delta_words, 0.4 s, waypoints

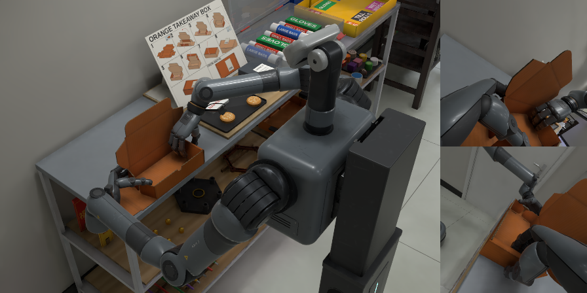R -134 1172 1372, 0 100 0, -73 1 -68, 24, tips 17 27 124, 25 67 125, 6 67 125, -14 68 121. L -282 1144 1233, 80 11 59, 60 -3 -80, 96, tips 18 16 120, 28 -97 126, 6 -106 125, -18 -106 121. Base. Camera 2002, -1 65 76, 100 2 0

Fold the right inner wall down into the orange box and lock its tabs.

R left 2 down 3 away 1 tipaway 0 close 7t500504501i499494500m500498499r500501500 L right 1 down 9 near 2 tipaway 1 tipleft 1t483497498i500503500m500500500r500500500 B500500500
